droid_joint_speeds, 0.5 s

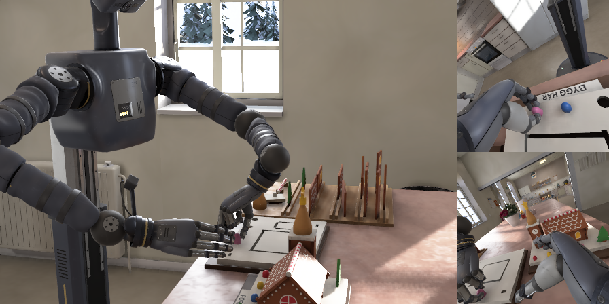R joints 54 70 -89 96 -145 -22 -84, 533 -234 1024, 13 89 -44, 98 -4 20, 96, tips 15 -12 123, 21 106 124, 4 106 125, -13 107 122, -28 104 102. L joints 64 8 -77 62 98 -87 -94, 484 -28 952, 4 2 -100, 81 58 4, 10, tips 15 -35 124, 24 -59 125, 6 -60 125, -10 -43 56, -22 -42 51. Torso joints 823. Base. Camera 1211 -1238 1480, -51 83 -22, 85 52 -2

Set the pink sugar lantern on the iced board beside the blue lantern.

[0.00, 0.00, 0.00, 0.00, 0.00, 0.00, 0.00, 0.00, 0.000, 0.000, 0.000, 0.000, 0.000, 0.000, 0.000, 0.000, 0.000, 0.000, 0.000, 0.000, 0.000, 0.000, 0.000, -0.04, -0.04, 0.04, -0.16, 0.07, -0.04, -0.14, 1.00, 0.000, 0.000, 0.000, 0.000, 0.000, 0.000, 0.000, 0.000, 0.000, 0.000, 0.000, 0.000, 0.000, 0.000, 0.000, 0.000, 0.000, 0.000, 0.000]
